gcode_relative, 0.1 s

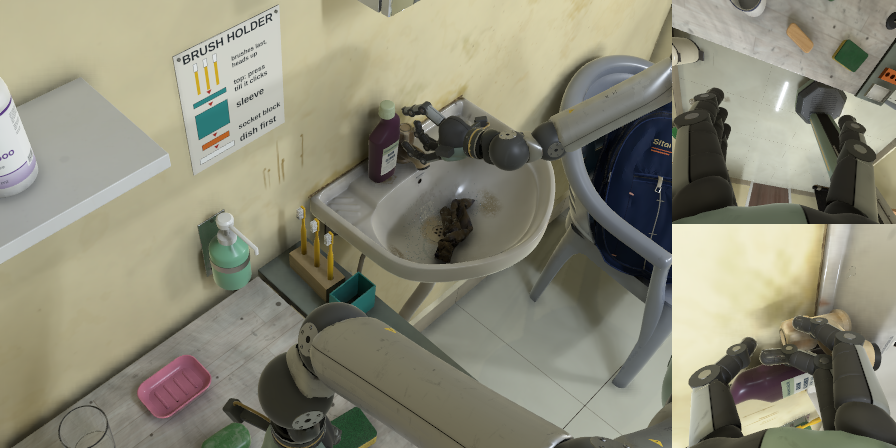R 719 -366 188, 94 -14 -32, -32 6 -95, 8, tips 0 -42 145, 23 19 146, 0 -16 121, -23 25 145. L 459 445 339, 0 0 -100, 0 -100 0, 126, tips 0 76 145, 23 -74 147, 0 -74 147, -23 -74 147. Base. Camera 233 755 1259, 34 -57 -75, -85 -53 1

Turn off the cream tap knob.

T1 G91 G1 X-6.1 Y0.8 Z-0.2 A0.0 B0.0 C0.0 S8.6
T1 M100 (ring) 0.0 -2.9 0.1
M100 (base) 0.4 0.0 0.0
